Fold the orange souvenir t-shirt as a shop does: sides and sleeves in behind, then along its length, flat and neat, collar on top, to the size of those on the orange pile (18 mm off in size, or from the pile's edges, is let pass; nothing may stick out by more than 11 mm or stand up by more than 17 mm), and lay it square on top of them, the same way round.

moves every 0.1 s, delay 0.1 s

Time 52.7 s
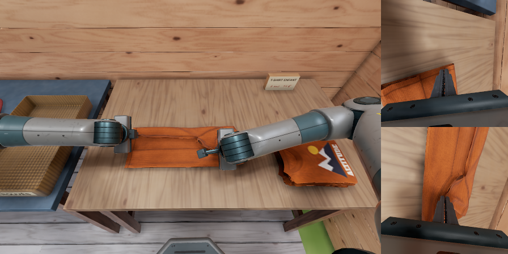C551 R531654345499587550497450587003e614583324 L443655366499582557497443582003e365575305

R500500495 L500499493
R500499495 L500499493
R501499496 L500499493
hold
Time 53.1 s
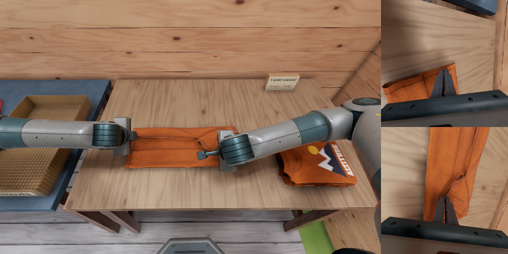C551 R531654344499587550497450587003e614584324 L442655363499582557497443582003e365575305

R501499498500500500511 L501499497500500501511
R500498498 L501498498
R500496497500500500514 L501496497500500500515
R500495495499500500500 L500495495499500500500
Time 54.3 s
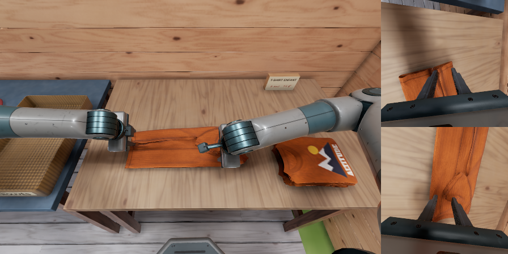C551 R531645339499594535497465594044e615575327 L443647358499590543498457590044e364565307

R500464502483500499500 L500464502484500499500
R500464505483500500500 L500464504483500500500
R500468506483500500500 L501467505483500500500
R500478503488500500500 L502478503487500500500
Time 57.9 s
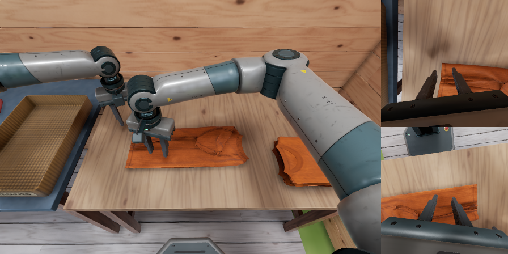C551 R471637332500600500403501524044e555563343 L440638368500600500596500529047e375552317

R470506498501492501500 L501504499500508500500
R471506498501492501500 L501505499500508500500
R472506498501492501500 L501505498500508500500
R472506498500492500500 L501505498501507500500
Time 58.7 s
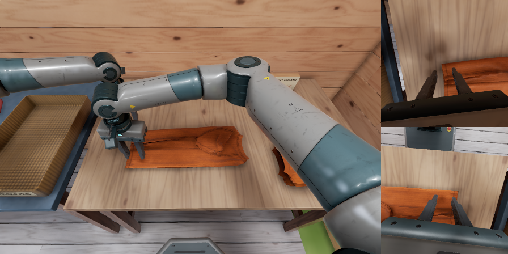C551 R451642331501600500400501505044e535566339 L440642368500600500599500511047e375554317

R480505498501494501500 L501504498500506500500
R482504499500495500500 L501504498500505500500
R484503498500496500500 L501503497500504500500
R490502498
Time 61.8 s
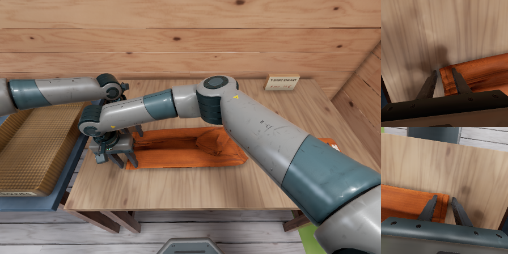C551 R442658331508600500400508498041e520574333 L441658368508600500600492503042e374564316

R503502499500499500495 L503501500500500499494
R504501499 L504501500
R505501499500500499490 L505501499500500500492
R506501500500500499490 L505501499
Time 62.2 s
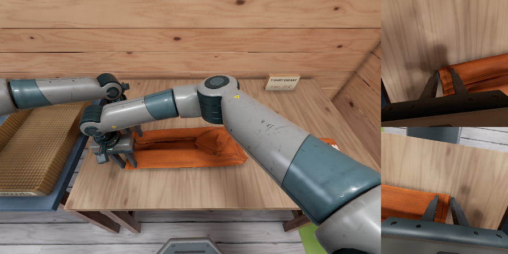C551 R443658331509600500400509497027e521574333 L443658368509600500600491503028e374564316

R505501500500500500497 L504501499500500500496
R505501500 L504501499
R505501500500500500495 L504501499500500500494
R505501500 L504501499
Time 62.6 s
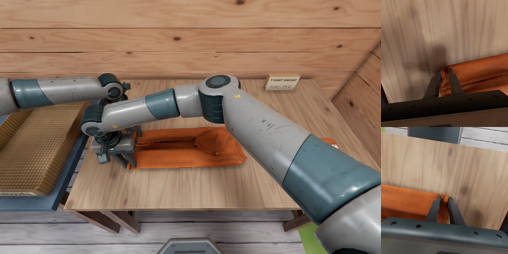C551 R444658331509600501400509497019e522574334 L444658368509600500600491503019e375564317

R505501499500500500493 L503501499500500501494
R506501499 L504501499
R505501500500500500493 L504501499500500501493
R506501500500500500493 L505501499500500500493
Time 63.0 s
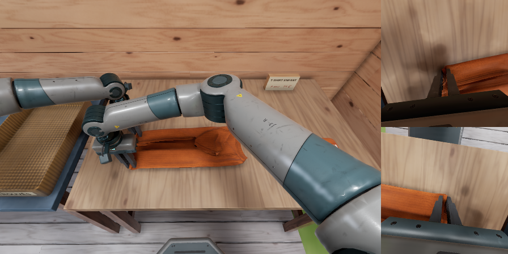C551 R446658331509600501400509497008e523574334 L445658368509600501600491503006e376564318

R506501500 L505501499
hold
hold
L502501498500500500490
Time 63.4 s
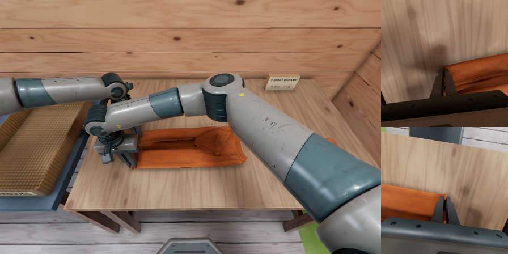C551 R447658331509600501400509497008e524573334 L446658368509600501600491503006e376564318

hold
hold
hold
R504495499 L502495499500500501500
R505489499500500501500 L503489500
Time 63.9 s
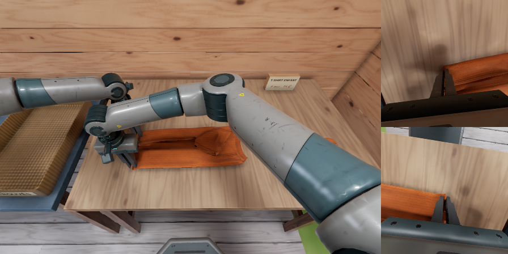C551 R447658331509600501400509497007e524573334 L446658368509600501600491503005e377564318

R506484500500500502500 L505484501500500502500
R507481500 L506480501
R507478499500500502500 L508478501500500502500
R508477498500500502500 L508477502500500503500e508486508
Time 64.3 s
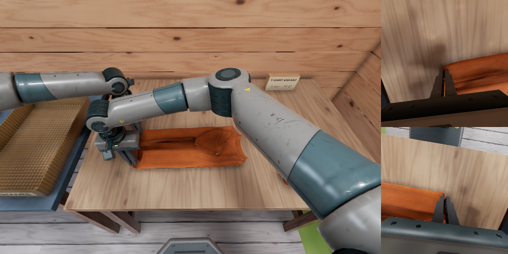C551 R449652331507600501400507497006e528570336 L448652368507600501600493503005e378561319

R510476499500501503500 L509476502e511484510
R512475499 L511475503499500503500e512485510
R513474500499500503500 L513474503499500503500
R514474499499500503500 L514474503500500503500
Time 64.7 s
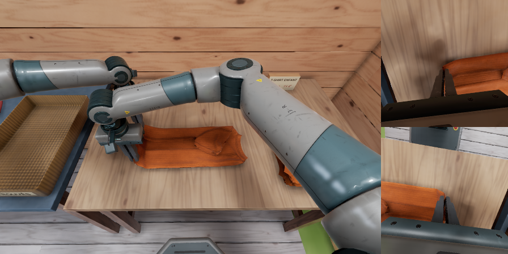C551 R452643331503600501400503497006e534565339 L451643370504600500600496503005e381555322

R516474499500500503500 L516473503500501503500
R517474498500500503500 L517473503500501503500
R519474499500500503500 L519474504500500504500
R521474500499500503500 L520474503500500504500
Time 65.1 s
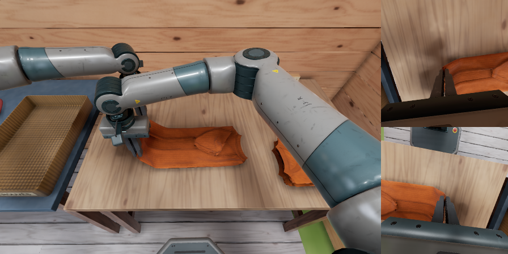C551 R458634331499600501400499497006e543560342 L457634371500600500600500503005e387550326

R522475500499500503500 L522475503500500504500
R523476500500500503500 L522475502500500503500
R523476499500500503500 L523476501500500503500e525484512
R524477499500500503500 L524476500500500503500
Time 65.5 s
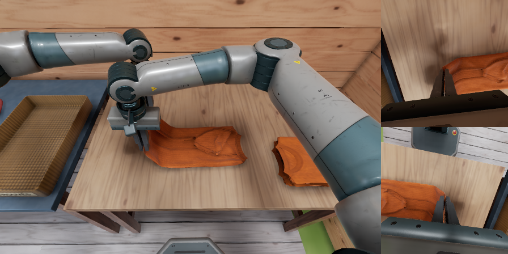C551 R466625331495600500400495497006e553555343 L465625372496600500600504503005e395545330

R525478499499500503500 L525477500500500504500
R526479500499500503500 L526479500500500504500
R527481500500500503500 L527480500
R526481500500500503500 L527481500500500503500
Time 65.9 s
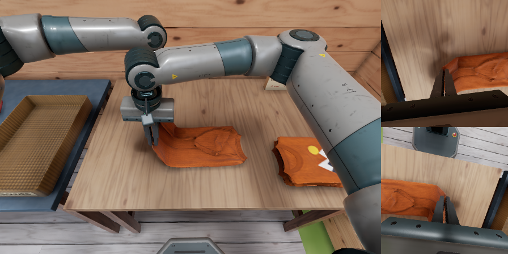C551 R475617331491600500400491497006e565552344 L474617373491600499600509503005e404539334

R526483499 L526482500500500503500
R526484499499500502500 L526484499501500503500
R526486499500500503500 L525486499501500503500
R525488500500500503500 L525488500500500503500
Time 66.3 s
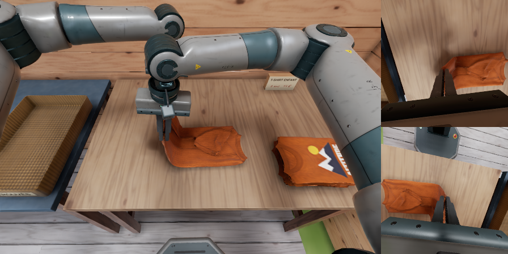C551 R484611332487599500401487497006e576549343 L483611373488599500599512503005e414536337

R524490499 L525489500500500503500e531492506
R523491499499500502500 L524490500
R522492499 L522492500501500502500
R521493500499500502500 L520494499500500502500
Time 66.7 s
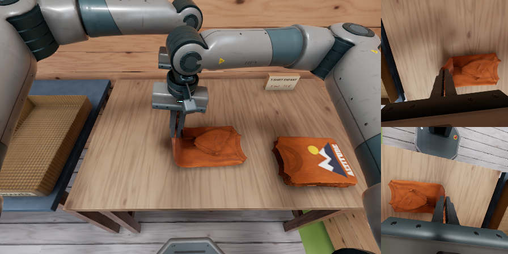C551 R493608332485599500401485497006e587548341 L491608373485599500599515503005e424533339

R518494500 L518494499
R516496499500500501500 L515495499500500502500
R510497499 L510497499
hold
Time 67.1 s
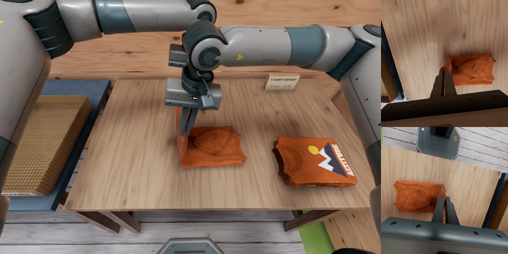C551 R498606332483599500402483497006e593548339 L497606373482598499598518503005e431532340

hold
hold
hold
R500500498
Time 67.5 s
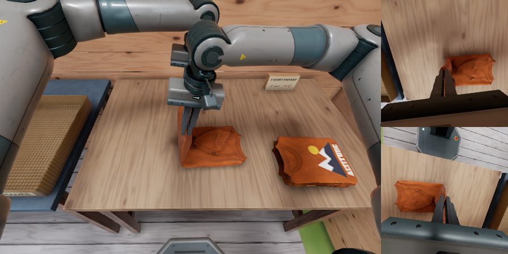C551 R499606332483599500401483497006e594548339 L498606373483598499598517503005e432532340

L499499499
hold
hold
L499499500
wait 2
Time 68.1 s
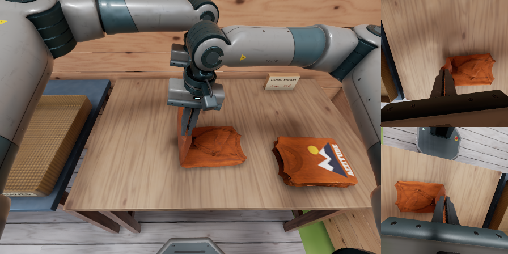C551 R499606332483599500401483497006e594548339 L497606373483598499598517503005e431532340

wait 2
L499499498
R498499499 L497499498
R495499499500499501500 L494499498 B500498498
R492499498 L491499498 B501496496
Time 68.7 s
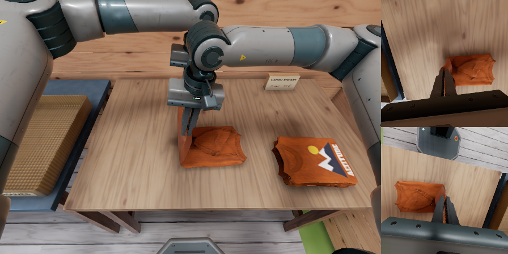C551 R498606332483599499402483497006e594548339 L496606373483598500598517503005e431532340

R490499497 L488499498500499500500 B501494494
R487499497500499500500 L485499498500498500500 B501493493
R483499497500498500500 L480499497e483497497 B501492492
R479499496500497500500 L476498496500498500500e479498496 B501490490
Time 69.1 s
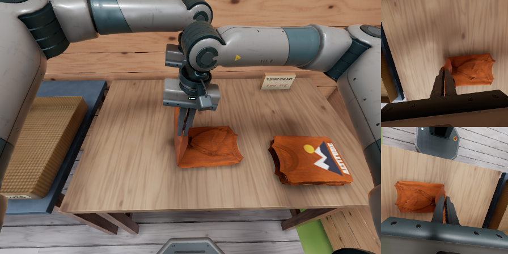C551 R494606331483598499402483496006e589548340 L492607373483599499598517505005e426532339

R476499496500497500500 L472498495500497500500e478499496 B501489489
R475499495500497500500 L471499494500497501500e476501495 B502488488
R473499494500497500500 L469499494500497501500e472501493 B502487487
R471499494500497500500 L466500494500497500500e470501492 B502486486
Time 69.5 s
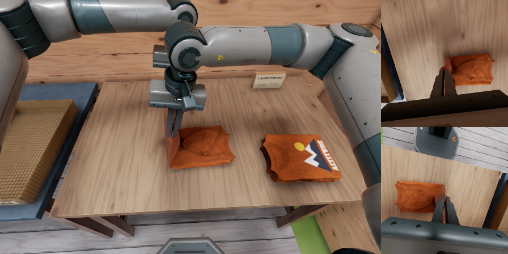C551 R486606331483599498402483492006e581548342 L482606372483599499598517508005e417531337

R470499493500496501500 L464499493500496500500 B502485485
R468499492501496501500 L462499492500496500500 B502485484
R467499492501496501500 L462499491500496501500 B501484484
R466499491500496500500 L461499491500496501500 B502484484
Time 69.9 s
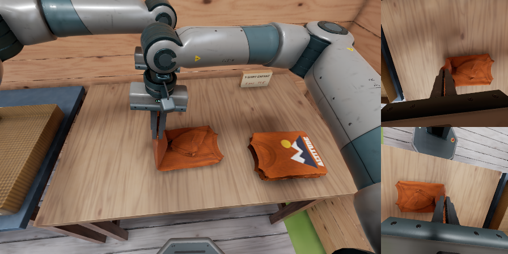C551 R474607328483598498402483487006e569548343 L469607369483599498598517513005e404532333

R466499491500496500500 L461499490500496501500 B502484484
R467499491500496500500 L461499490500496500500e468500484 B502484483
R467499491500496501500 L461499489499496500500e469499483 B502484484
R469498490500496501500 L463498489500496500500 B502484484
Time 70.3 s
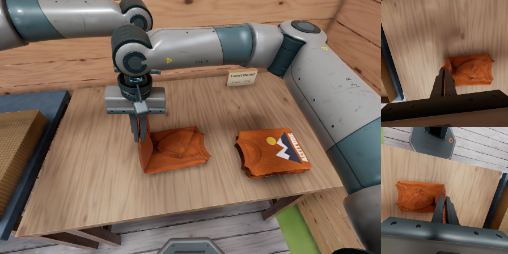C551 R462607326484599497403483482006e556548343 L454607366483599497597517518005e392532327

R470499489500497501500 L464498489500496501500 B502485485
R471499489500497501500 L466499489500497501500 B502486485
R472499490501497501500 L468499489500497501500 B502487486
R474499491501497500500 L470499490500497500500 B501487487
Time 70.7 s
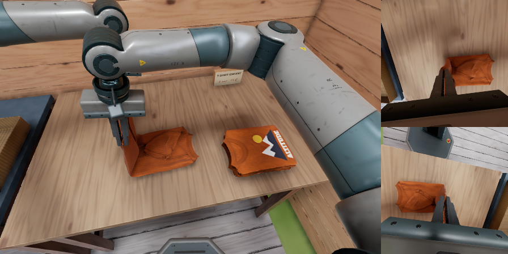C551 R451607322483598496404483478006e544548342 L441606363483599497596517522005e381532320

R477499491500497500500 L473498490500497500500 B501488489
R480499491500497500500 L476498490500497500500 B501490490
R482499492500498501500 L479499491e485500487 B501491491
R485499494500498501500 L482500493500498501500 B501492492
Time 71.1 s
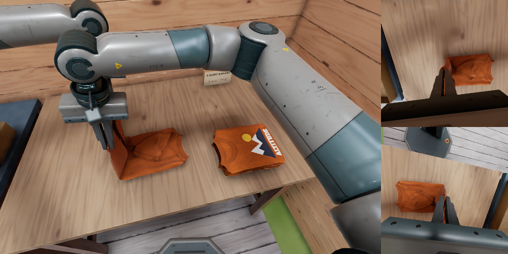C551 R442607320484599495405483475006e536547340 L431606359484599496595517526005e372533314

R488499494 L486499494 B501494494
R492499495 L490498495 B501496495
R494499496500499500500 L493498496500499500500 B501497497
R496499498 L496499497
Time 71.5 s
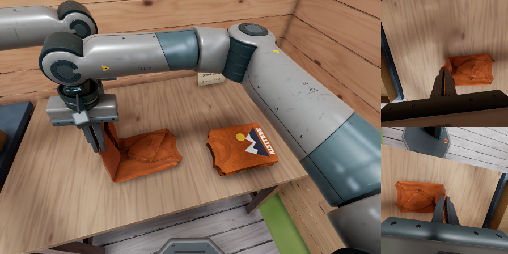C551 R438607318483598495405482473006e531548339 L426607358483598496595517527005e369533310

L499499499
hold
hold
hold
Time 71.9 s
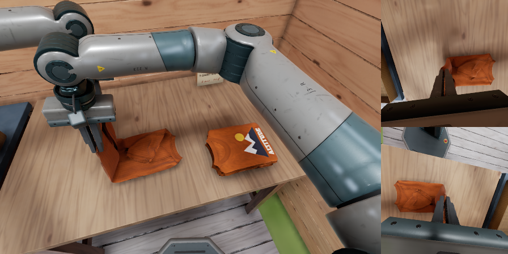C551 R437607318484599495405483473006e531547339 L425607357484599495595517528005e369533310

hold
hold
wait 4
R502499499
R506500500500500501500 L506499500500500502500
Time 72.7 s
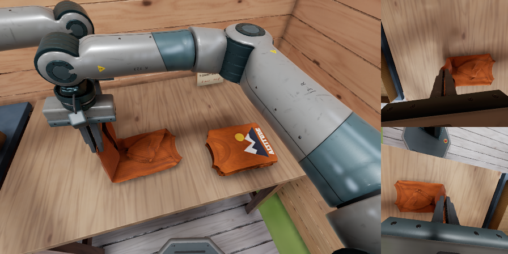C551 R437607318483598495405483473006e531547339 L425607357484599495595517528005e369533310

R510500501500500503500 L511500502499500503500
R515501502499500504500 L516501503499500504500
R518501503498500505500 L518502504499500505500
R519503504498500505500 L519502504499500505500
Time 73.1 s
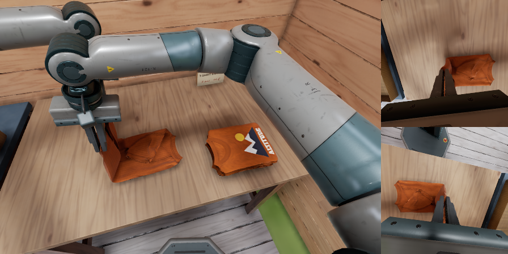C551 R441607319480598495406479473006e538550341 L429607359480598494594521527005e374533315

R519503504498500505500 L519503504499500505500
R520504504498500505500 L520504505498500506500
R522506505498500506500 L521506505498500506500
R523508505498500506500 L523507506499500506500
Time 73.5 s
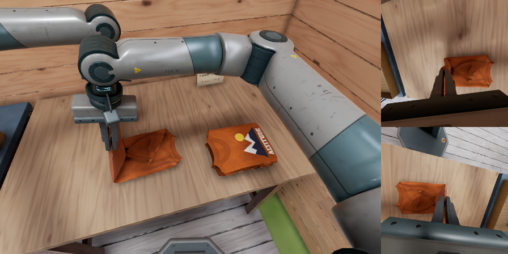C551 R447609321474596492408473473006e549554343 L436609360474596492592528527005e384533322

R525508506498500506500 L524507506499500507500
R524509505498500507500 L524509506499500507500e536503521
R524511506498500507500 L524510505498500507500e539504521
R524513505498500507500 L524512505498500507500e540506520
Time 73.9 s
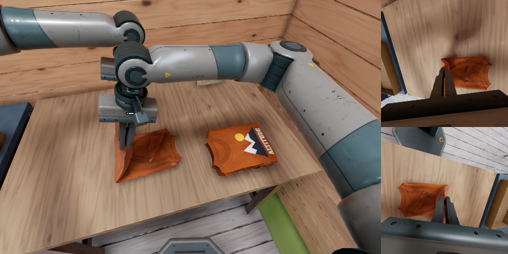C551 R455612323466593490410464474006e563561343 L444612363466593490590536527004e396534330

R524514505498500507500 L524513506498500508500e541509519
R524515505498499508500 L524515506498500508500e545504518
R523516506498500508500 L524516506499500508500e547500516
R523517505498500508500 L523516505499501508500e546503514
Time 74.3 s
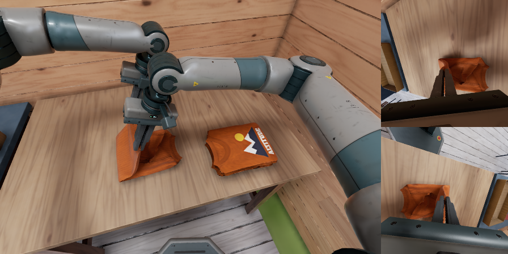C551 R464618325457589488414455475006e578570341 L452618365457589487586545525004e411535336

R522518505497500508500 L522517505499501508500e545511513
R520519505497500508500 L520519505498500507500e541517511
R519520505498500508500 L519520505498500507500
R518521504498500508500 L517521505498500508500
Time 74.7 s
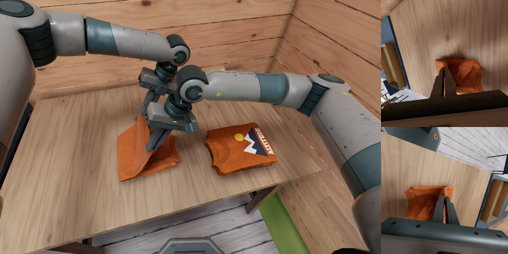C551 R471625328448584485419446477006e592580335 L460625367448584485581554524004e426539340

R517521504498500507500 L516521503498501508500
R515521503498500507500 L515521503499501508500
R513521503498500507500 L513521503499500507500
R512522502498500507500 L511521503499500507500
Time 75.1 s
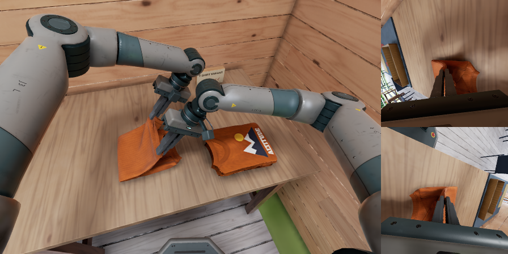C551 R477633329440578483425438478006e602588328 L465633369440578483575562522004e439548341

R510522502498500507500 L510521502498500506500
R509521502498500507500 L509520502498501506500
R507520501498500506500 L508519502499501506500
R506519501499500506500 L506519501499501506500
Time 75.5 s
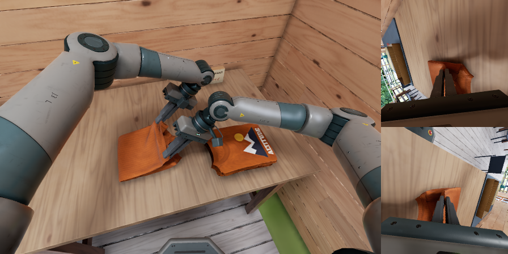C551 R481641331434572480431431480006e608596322 L469641370434573481570569520004e450556341

R505518500499500505500 L505518500499500506500
R504517501499500505500 L503517500499500505500e527521495
R503515500499500504500 L503516500499500505500
R502514499499500504500 L502514500499500504500
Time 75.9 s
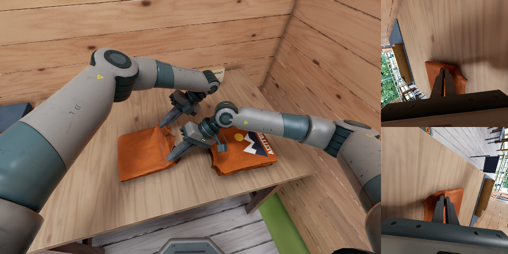C551 R483648331429567479436426481006e611601317 L471648371429567479565574519004e459564339

R501512500499501503500 L501512500500500503500
R500508499 L500507500500501502500
R500503499500500501500 L499503499
hold
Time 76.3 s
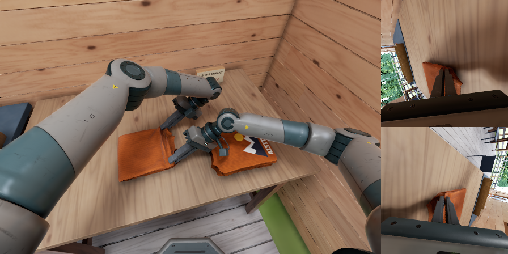C551 R483652331427564479438424482006e612604315 L472652371426564479562577518004e463568338

hold
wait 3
R498500499
R497500499
hold
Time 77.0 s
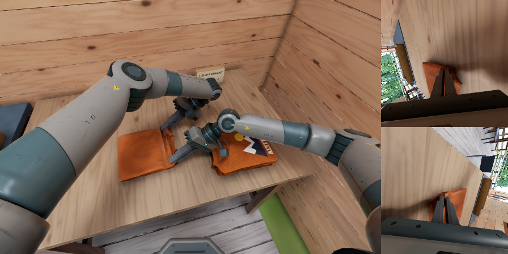C551 R483652331426564479438423482006e612604315 L472652371426564479562577518004e463568338

hold
hold
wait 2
R499497499500500498509 L499498499500499498511
R499496499501500496517 L499496499501499496519
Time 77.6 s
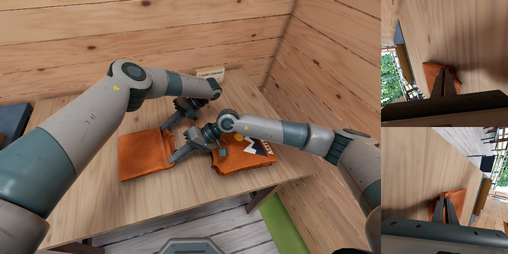C551 R483652331427565479438424482015e611604315 L472652371427565479562576518014e463568338

R500495499502500493500 L500495499502500493500
R502495500503500491500 L502495499503500491500
R506496501503500489500 L506497500503500489500
R510499502504500488500 L510498502504500488500
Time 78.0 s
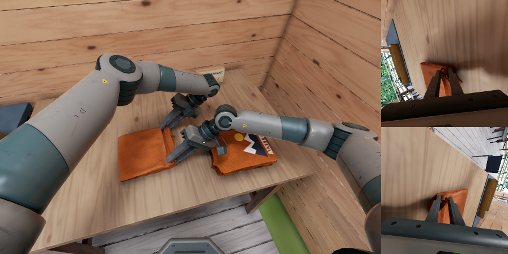C551 R484650332434572481431431480023e610599319 L473650372434573481570569521023e456563340

R513501503504500487500 L513501503504500487500
R515501504504500487500 L514501504504500487500e485491502
R516500504504500487500e495480513 L516500504503500487500
R516497504503500488507 L516497503503500488507
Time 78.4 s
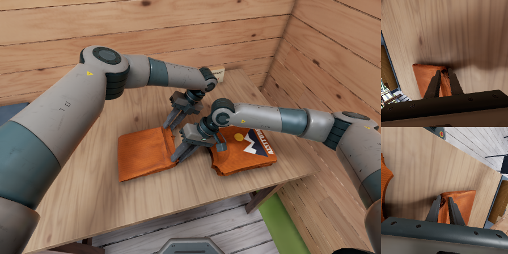C551 R490651333446583485420444477023e608593323 L479651373446583485580556523023e450559341

R514490504503500489500 L515490503503500489500
R512485503503500489503 L512484502503500490503
R507483501503500491500 L506482501503500491500
R502484500502500493505 L502484498502500493505
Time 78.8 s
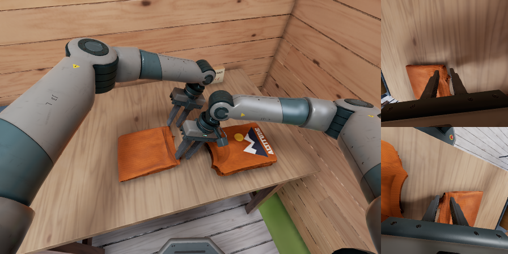C551 R494647335457590488414456475033e606585327 L483647374457590488586544525033e444555341

R498484499502500494500 L498485498502499494500
R497484500502499493505 L498484497501499493505
R495483499502500493500 L496483496502500493500
R493484499502500492507 L494483495502500492507
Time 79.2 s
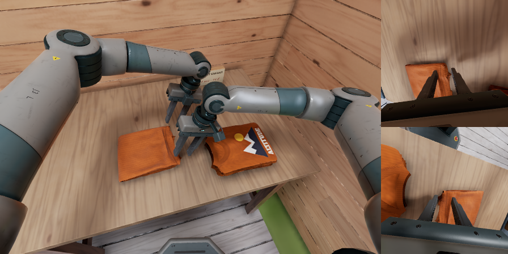C551 R494641335465593490411464474043e601580332 L483641374465593490589536526043e436550341

R492485498502500492500 L492484495502500492500
R490486498502500491500 L490486495502500491500
R486489496502500492500 L487489494502500492500e466491494
R480490495502500492500 L481491492502500493500e465490493
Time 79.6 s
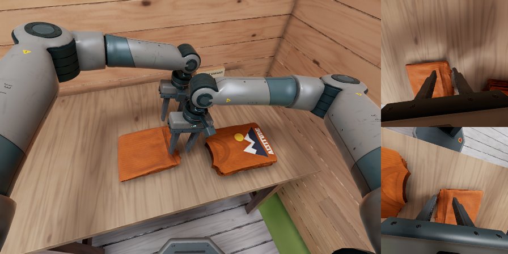C551 R490636335475596493407474473050e592574337 L480636372475597493593526527050e424546340

R472492492502500493500 L473492490502500493500e457494490
R465492490503500493504 L466492487502500493504e449497486
R458494488503500493500 L458493485501500493500e445496482
R454494487502500493500 L454494484501500493500
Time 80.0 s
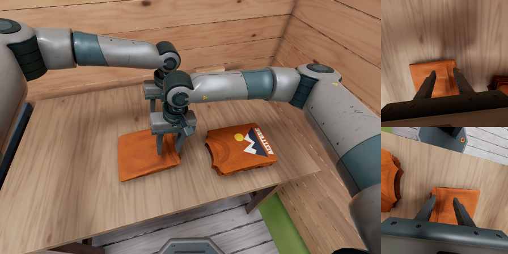C551 R479634332484599495405483473054e574570341 L468634368484599496595517528054e406544335

R453495486502500494500 L453495484501500494500
R454496486502500494500 L455496484502500494500
R458497487502500495500 L459498485502500494500
R462499488502500495500 L463500487501500495500
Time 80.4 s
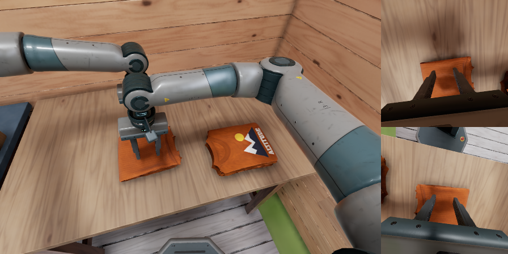C551 R462633327492600497404492472054e551566342 L452633363492600498596508528054e385543325

R466502489 L467502488500499496500
R469504491501500497500 L470504489501500497500
R472506492501500498500 L472506490501500498500e474503479
R473507492501500498500 L473507490501500498500
